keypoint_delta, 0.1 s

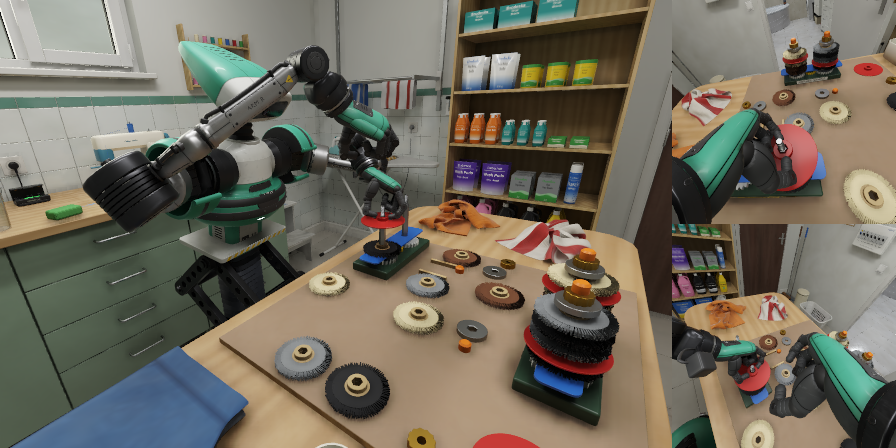R 61 115 673, 0 91 41, 100 -1 0, 23, tips 16 20 106, 17 73 108, 6 43 74, -10 40 66, -22 39 60. L 104 275 749, -15 91 -40, -93 1 36, 15, tips 16 -26 107, 17 -66 108, 6 -45 62, -10 -43 56, -22 -42 51. Base. Camera 413, -1 35 94, 100 3 0

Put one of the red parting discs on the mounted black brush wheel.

R500500500496500500505500500t500500500m500500500r500500500l500500500 L500525500514501494487501505t500493497i501509496m500500500r500500500l501501501 B500500500
